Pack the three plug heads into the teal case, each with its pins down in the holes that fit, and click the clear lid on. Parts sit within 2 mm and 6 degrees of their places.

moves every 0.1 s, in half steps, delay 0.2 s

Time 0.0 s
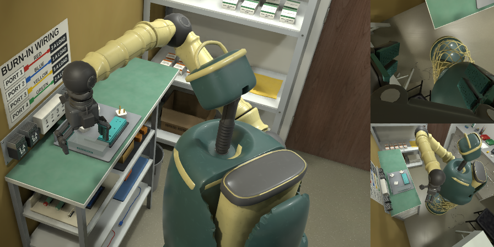C539 R443716486500600500583500556112e505670589

hold
B498500505
B492500517
B485500534
R502500493 B478499549
R501500494 B473498561
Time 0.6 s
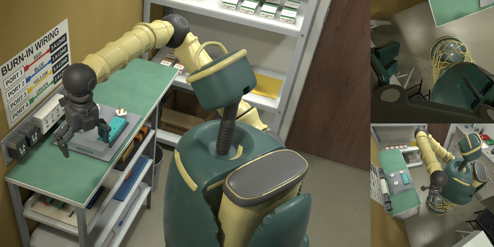C539 R445716479500600500580500560112e501670584

B470498566
B469498566
B471498563
B474499556
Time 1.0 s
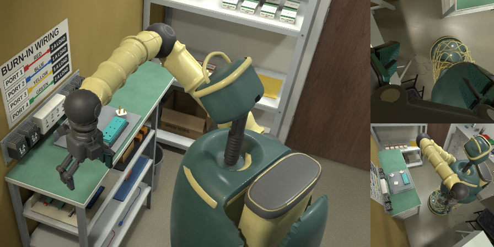C539 R453716452500600500568500573112e492670568

B480499543
B487500528
hold
R498500505
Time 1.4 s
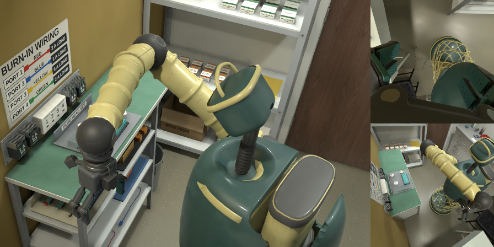C539 R465716428500600501556499583112e484670546

hold
hold
hold
hold
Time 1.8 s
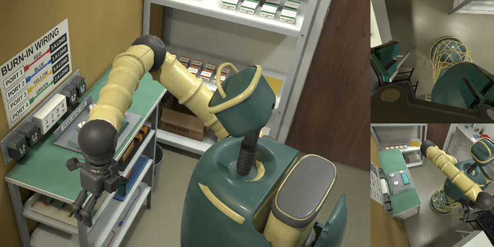C539 R465716428500600500556500583112e484670546

hold
hold
R497502499
R493504498499502503500
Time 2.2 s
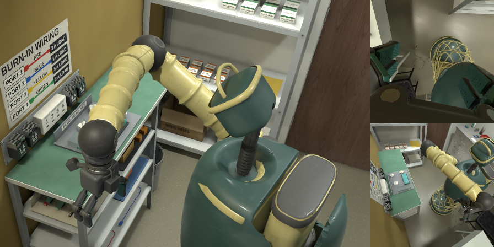C539 R465716428500600500556500583112e484670546

R489508498498504505500
R486510497496504508500e507492506
R482514496495504508500e509490507
R475516496493506511500e510492509
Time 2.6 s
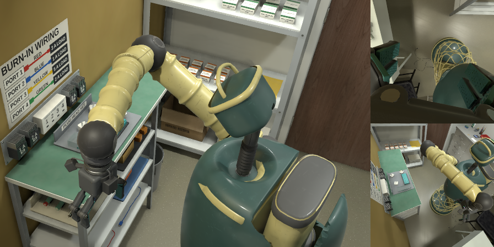C539 R463717428498600499557502582112e484670546

R469518497492508512500e510492509
R467518497492508514500e512490510
R463520497491508516500e512488510
R461522498489508517500e513488512
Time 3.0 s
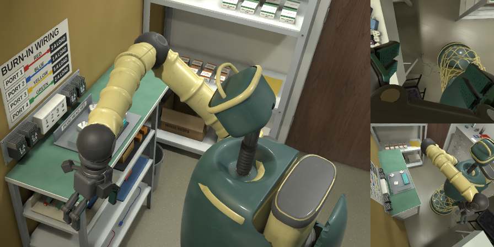C539 R457721427490599494561511579112e486669548

R455522500488508519500e516486515
R452522503489506521500e516486515
R450520504487506522500e519486516
R448520504485506523500e521484518
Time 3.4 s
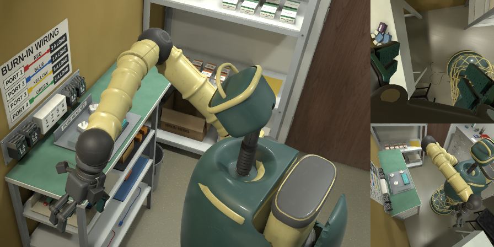C539 R448726426477596488563524574112e489666550

R447518507485504523500e522484520
R448516511483502523500e525482521
R449516512483498523500e527480522
R452512514483496523500e527480522
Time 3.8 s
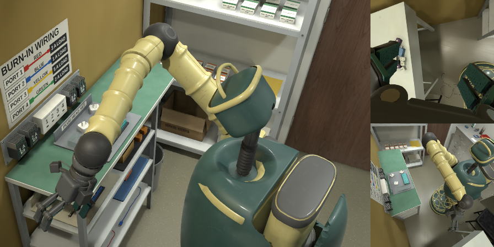C539 R435731428459589478559544567112e494662554

R457512516483496523500e527480522
R462512518482494521500e530480523
R469510520482490521500e532480524
R478508521482486520500e534480524
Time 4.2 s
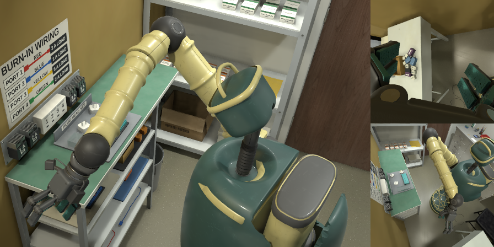C539 R426734431447577466549561562112e500658558

R486510525483484517500e537480525
R495512527484482514500e536480523
R503512531485480512500e539480524
R514516538486478509500e541480525
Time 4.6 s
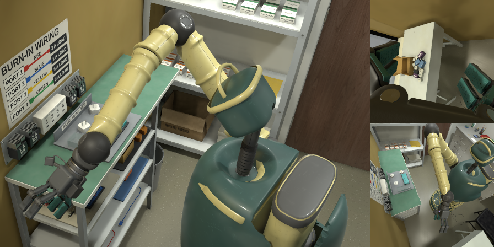C539 R422736436442565450533574558112e507653563

R521516545488476509500e546478526
R526518559492474507500e550476524
R523520575500478504500e554472520
R519520585505482502500e557470515
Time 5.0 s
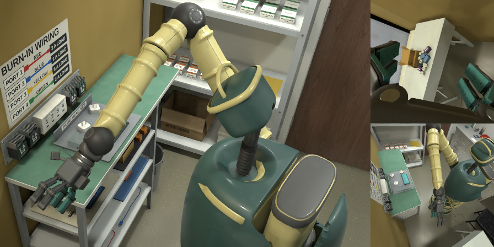C539 R425739444447557437519581556112e514651568

R512518589510488503500e557470509
R506520602515490505500
R503516606517494505500e556472507
R500514604518496504500e554472501
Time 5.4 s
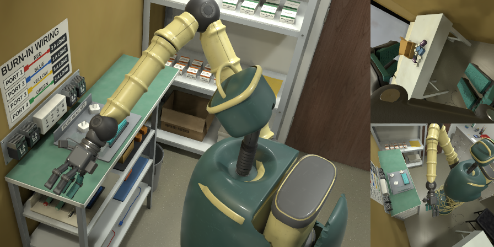C539 R429744465453558433509578562112e528645575

R500512604520498503500e552474502
R504514607522500502500e552478502
R507514611522502501500e550480503
R509514612523502500500e549480501
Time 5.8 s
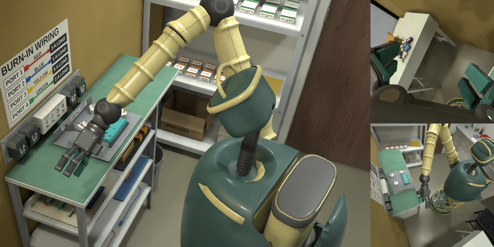C539 R430747488453565440505569572112e539641578

R513512610523502498500e549482501
R518514611525502497500e548484502
R520514612525504497500e547484500
R521512609524506495500e544486499
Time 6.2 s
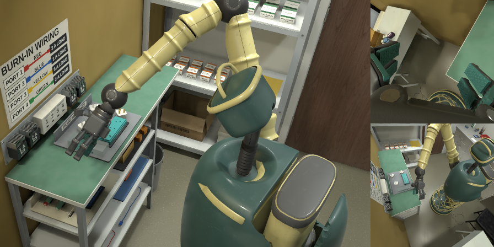C539 R432750510453573450506559581112e547639580

R525512608524506495500e544488499
R525510608522506496500e544488499
R528508605521508494500e540490500
R529508600521508494500e538490499
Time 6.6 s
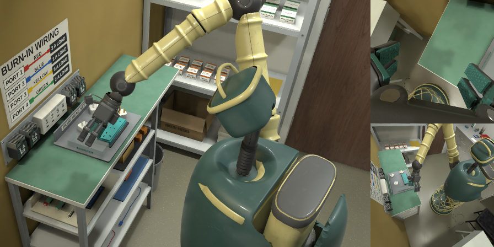C539 R438753534454581464510544589112e558638583

R530508598522508496500e535490498
R530506593522508496500e535492498
R531504589519508495500e533494496
R531502583519508495500e530494495
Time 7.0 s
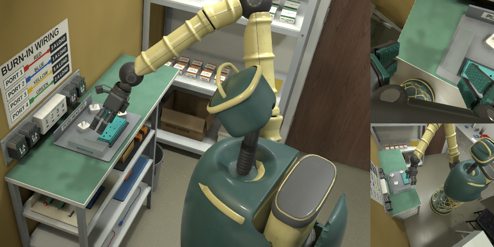C539 R446756558456588481517529594112e569637585

R529502579518508496500e529494498
R529502572516508496500e525496497
R528500569516508496500e524496495
R525500561516508496500e522496496
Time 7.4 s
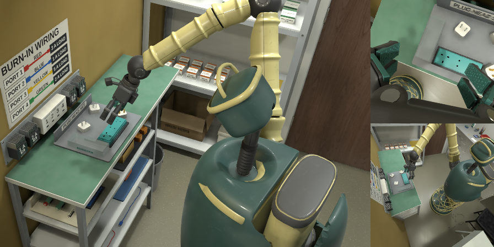C539 R453757576458591494523517596112e576637586

R524500553514506497500e518496497
R520498548512506498500e516496496
R519498544510506498500e514496497
R518500536508504499500e512498498
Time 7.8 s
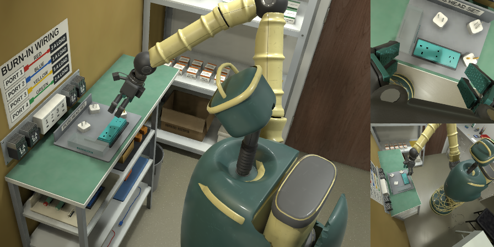C539 R458757589460591505528507596112e581637587

R515500529508504499500e509498497
R511500524506504498500
R509498518504502499500
R506498511504502499500
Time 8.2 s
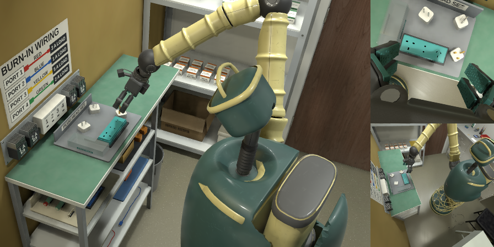C539 R462757595461591511531502595112e584637587

R504498505e501498497
hold
hold
hold
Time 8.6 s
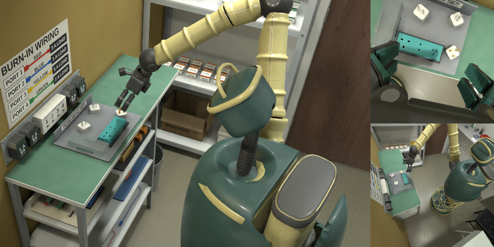C539 R463757597462591513532500595112e584636587

hold
hold
R500502504503486508460
R498502511504472516460
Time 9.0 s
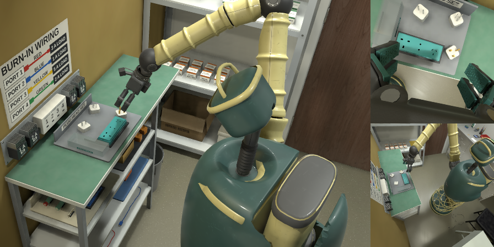C539 R463757597462591513532500595112e585636587

R498502524503466518460
R496502536503466518462
R491502544502466516500
R488500549500466517500
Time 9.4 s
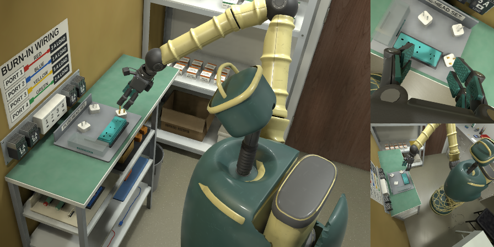C539 R462757601450587506512500599066e592643596

R488502554498468518500
R489504555498468518500
R488508549498468518500
R489520545496468518500
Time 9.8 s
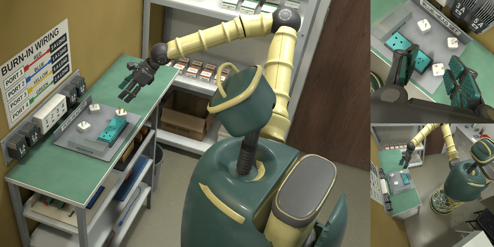C539 R460757612440580492487501599059e606667618

R492550537495468517500e518620555
R495578527495470517500e501590538
R497586514495476515500e493562526
R498574505497482510500
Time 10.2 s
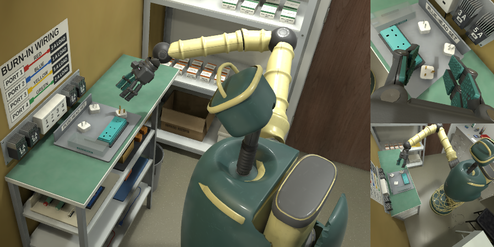C539 R458765621435571474463500593059e612695632

R499544498500490504500
hold
hold
hold
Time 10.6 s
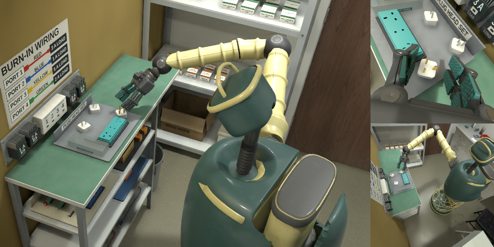C539 R457778622434567465453500588059e611706637

R500500500
hold
R497514499
R494538496497500499500
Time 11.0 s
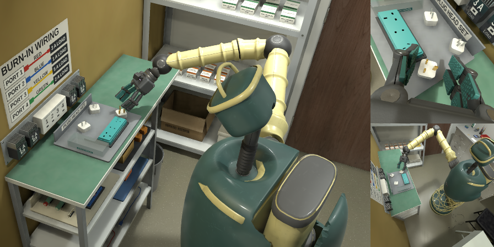C539 R457778622434567465453500588059e611706637

R494554496
R499550498
R501532497
hold
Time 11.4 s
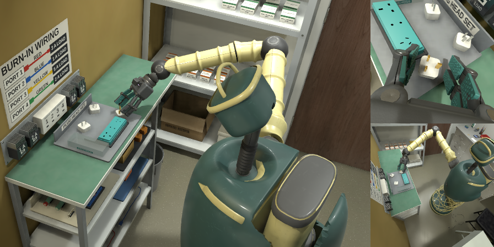C539 R456786622435567464453501588059e608708638

hold
hold
hold
hold
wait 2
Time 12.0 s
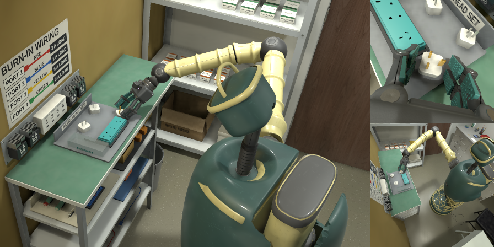C539 R457789622434567465453501588059e608709639

R499500496
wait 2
R500498500
R500498500500500500460
R500498500500500500460
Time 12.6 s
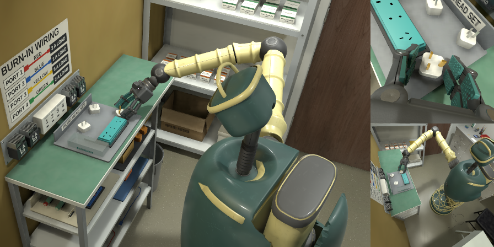C539 R456789621434567465453501588059e607709639

R499500498500500500460
hold
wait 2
R502498499502500499460
R501498497500500500490
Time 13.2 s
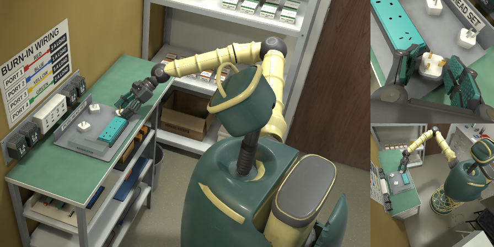C539 R456789622434567465453501588052e607709639

R499496498499502498490
R499486498504512492490e497476492
R498472494508524486500e486432480
R496464489508530482500
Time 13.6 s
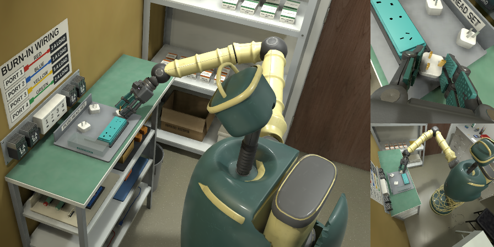C539 R457789622435567465454501589041e607709638

R495464487508530480500
R495470487507532478500
R495472487504532477500
R494476485504532477500
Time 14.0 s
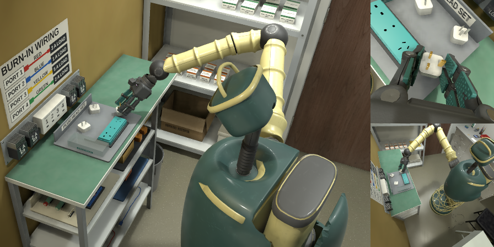C539 R456783620438576481472501596041e601688632

R494480483502532478500
R493484481502532478500
R492486479501532478500
R492490477499532479500
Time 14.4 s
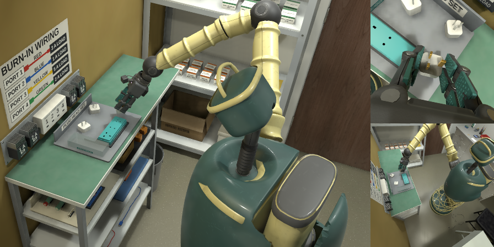C539 R455778617448585497496502600041e584659613

R492494477497530480500e429454430
R491496476494530479500e433468441
R491498476494532479500e435476445
R491498476495530481500e440482452
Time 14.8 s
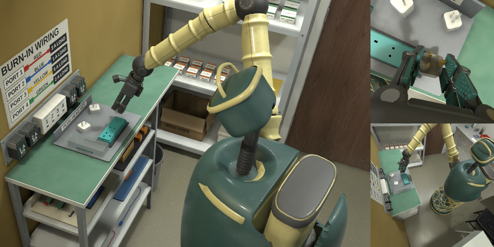C539 R454776612464593507523501597041e562643592

R490498474493530481500
R491498476491532482500
R493500475489532481500
R490500474487530481500
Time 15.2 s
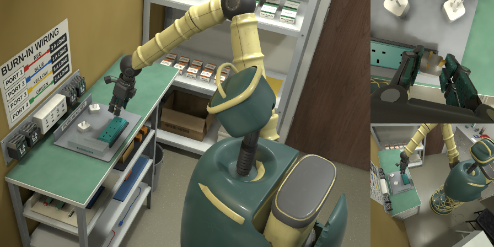C539 R452776608479597509543501590041e553640584

R490500474487530483500
R491500476486532484500
R493500475486532486500
R494500477484530487500
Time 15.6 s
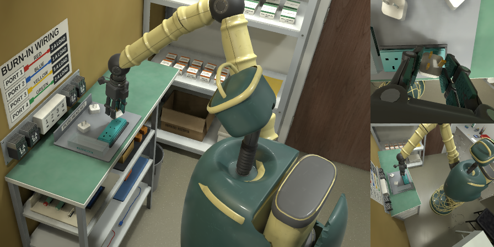C539 R450776602495600503565501576041e541640578

R492498477484530487500
R494500477482532487500
R494502477481532488500
R494500479481530490500e491520522
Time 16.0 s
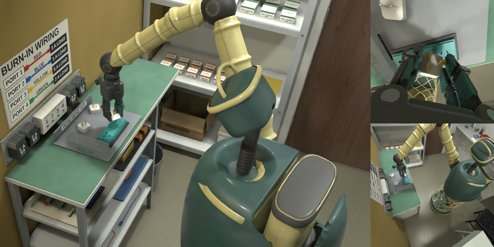C539 R449775597504600493580500561041e537642578

R496500482482530492500
R496502482480532492500
R496500482478532493500
R496502484479532495500
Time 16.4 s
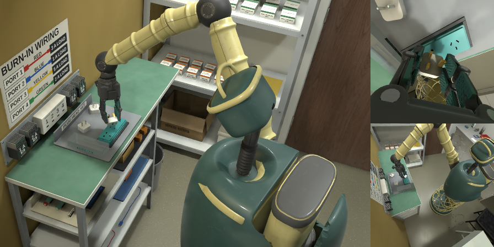C539 R447776592509597477593500537041e534647582

R499504485479532495500
R500504487480530497500
R498504488478530499500
R499506492478532499500
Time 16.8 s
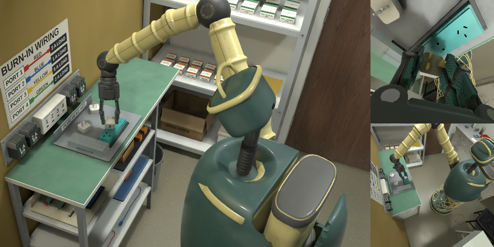C539 R447776589506591460599500514041e536650588

R502508493479532501500
R502508495477530502500
R502508495478532504500
R504508499479532506500
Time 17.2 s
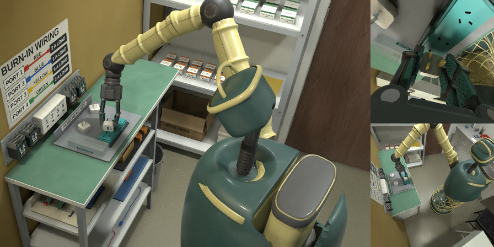C539 R447778587496585448600500493041e540653594

R504508500481530505500
R503504501488520502500
hold
hold
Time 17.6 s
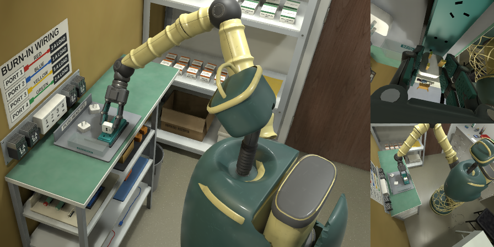C539 R447780587479575437595500468041e549658605

hold
R500510500499500503500
R500518500
R500514500
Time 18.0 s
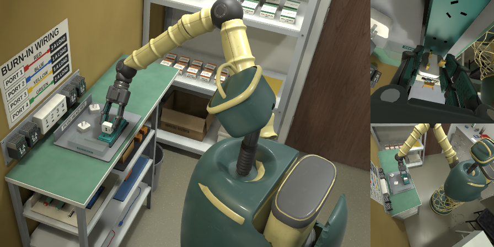C539 R447780587479575437594500467041e549658604

hold
R501498497
hold
R500500500500500500519
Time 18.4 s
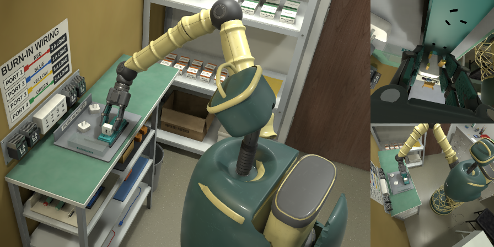C539 R447782587478574437594500467041e549660606

hold
hold
hold
Re505506507
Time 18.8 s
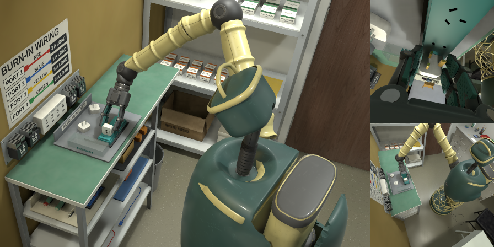C539 R447782587478574437594500467060e549660606

Re518520525
Re532532539
Re536538544
Re536542546
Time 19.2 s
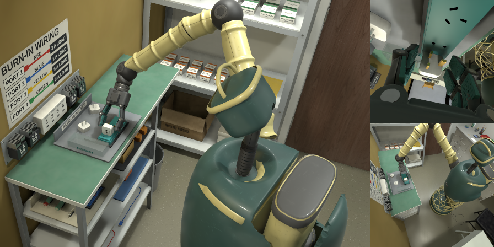C539 R447782587478574437594500467060e553663611

Re536544544
Re532548541
Re532550541
Re532550539
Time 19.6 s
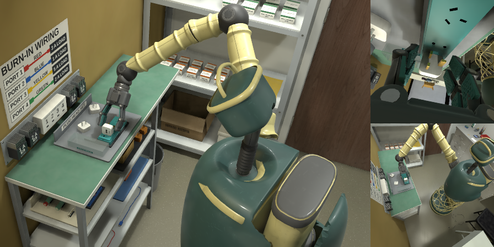C539 R447782587478574437594500467060e558670618

Re528552536
Re526554535
Re525554533
Re523556532
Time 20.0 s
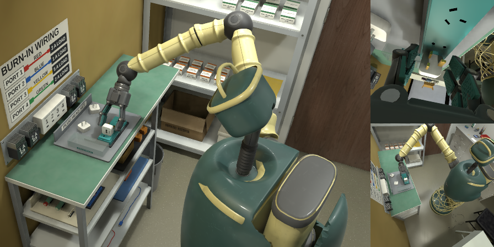C539 R447782587478574437595500467060e565681626

Re522556530
R499498498509500497500e505516509
R499496496523500492500e483460478
R497492491532500488500
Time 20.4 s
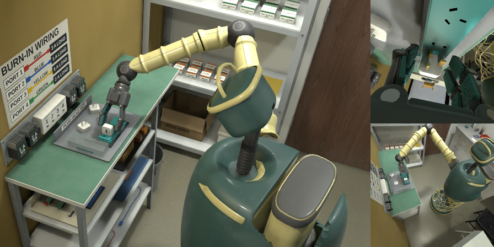C539 R447782587478575437595500467060e570692633

R495492487534500487500
R496496489536500487500e452416441
R497498491536500487500
R496496489536500489500
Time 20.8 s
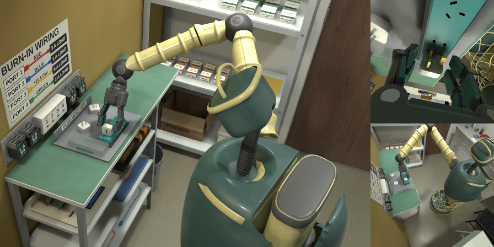C539 R447781585485588456595500468060e562676623

R496496484534500489500
R496496484534500487500
R495498487536500487500e435432407
R492498484536500487500
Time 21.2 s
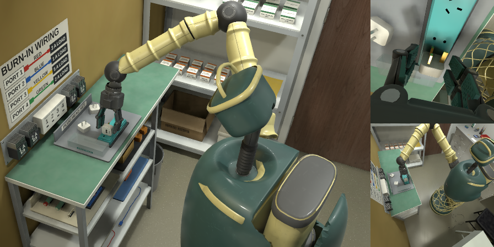C539 R446781583492597477595500467060e553663610

R494498483534500487500
R496498484534500489500
R497500486534500489500
R494500485534500487500e433468388
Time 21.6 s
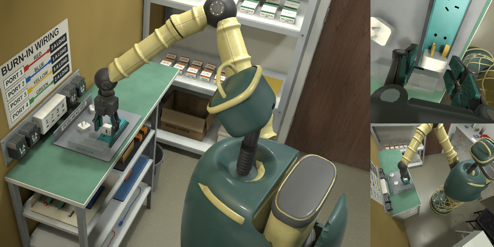C539 R445781580502600505595500467060e536646584

R493500486536500487500e433478388
R495502487536500487500
R498502488534500487500
R497500491534500489500e444500406
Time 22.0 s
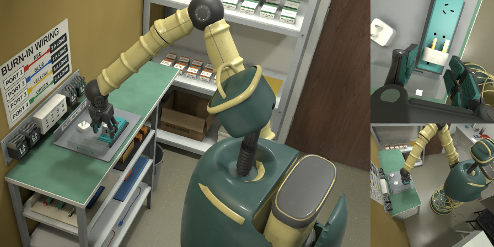C539 R444781578511595531595500468060e522641560

R497502492534500489500e445508416
R499502496524500491500
hold
hold
